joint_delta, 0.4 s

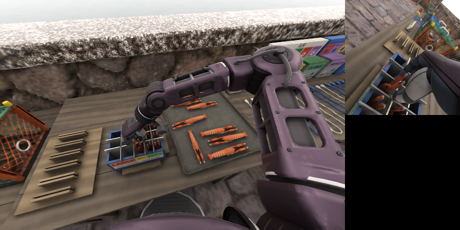R joints 105 17 -105 117 108 -38 -11, 323 120 143, -4 0 -100, -23 97 1, 23, tips 12 15 105, 12 64 106, 6 36 61, -9 33 53, -18 33 48. Torso joints 636. Base. Head -1 50. Camera 128 -3 521, 64 -2 -77, -3 -100 0

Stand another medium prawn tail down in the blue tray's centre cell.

R506502510500511491499501t500500500i500500500m500500501r500500501l500500502 B500500500
